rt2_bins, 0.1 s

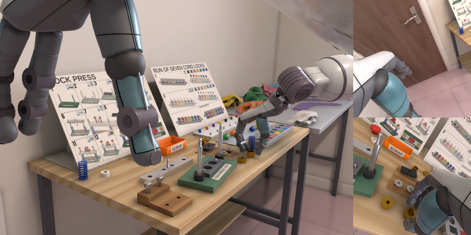R 648 -388 33, 0 0 -100, 97 -24 0, 30, tips 22 33 153, 34 84 154, 9 84 154. L 599 428 306, 0 0 -100, -100 0 0, 119, tips 22 14 152, 30 -130 154, 6 -130 154. Base. Camera 396 625 387, 45 -86 -24, -88 -47 2

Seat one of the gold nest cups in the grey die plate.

0 128 128 127 128 128 128 224 128 129 128 128 125 128 128 125 128 128 128 128 128 128 128 0 128 128 128 128 128 128 128 128 128 128 128 128
